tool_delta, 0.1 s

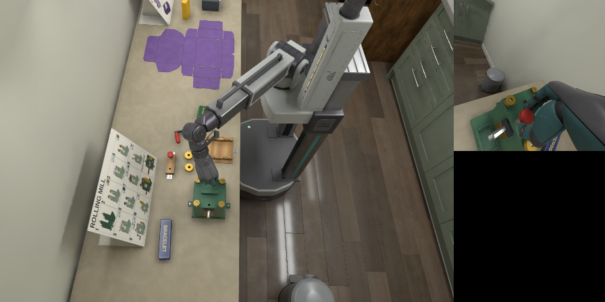R 6 1165 492, 0 100 1, 46 1 -89, 25, tips 15 28 122, 24 68 123, 6 68 123, -9 31 78, -18 32 70. Base. Camera 1370, 6 88 47, 100 -6 0

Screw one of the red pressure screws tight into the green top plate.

R500501499499501503484t501514496i499495499m500494498r501499497l502499497 B500500500
